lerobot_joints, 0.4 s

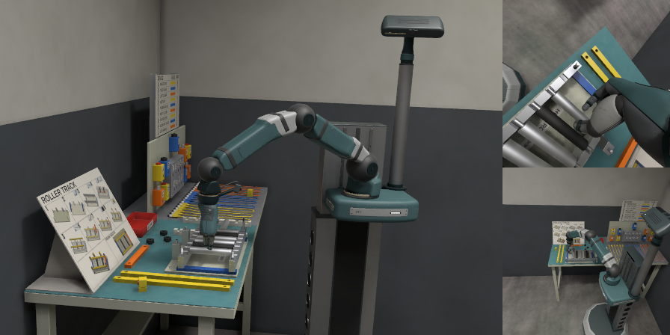R joints 63 52 68 56 -56, 316 -539 82, -58 4 -82, 81 -13 -58, 13, tips 15 27 124, 15 66 125, 7 44 72. Torso joints 645. Base. Camera 1882 -541 628, -98 7 -19, 7 100 4
{"j1.pos": 62.8, "j2.pos": 52.2, "j3.pos": 68.4, "j4.pos": 56.4, "j5.pos": -55.6, "grip.pos": 13, "thumb_x.pos": 14.8, "thumb_y.pos": 27.3, "thumb_z.pos": 123.9, "index_x.pos": 15.3, "index_y.pos": 66.4, "index_z.pos": 125.1, "middle_x.pos": 6.6, "middle_y.pos": 43.6, "middle_z.pos": 72.1, "t1.pos": 644.9, "forward.pos": 0.0, "left.pos": 0.0, "turn_left.pos": 0.0}

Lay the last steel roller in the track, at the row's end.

{"j1.pos": 62.8, "j2.pos": 50.8, "j3.pos": 68.4, "j4.pos": 57.8, "j5.pos": -55.6, "grip.pos": 13, "thumb_x.pos": 14.9, "thumb_y.pos": 27.0, "thumb_z.pos": 123.9, "index_x.pos": 15.3, "index_y.pos": 66.3, "index_z.pos": 125.0, "middle_x.pos": 6.6, "middle_y.pos": 43.5, "middle_z.pos": 74.1, "t1.pos": 645.0, "forward.pos": 0.0, "left.pos": 0.0, "turn_left.pos": 0.0}
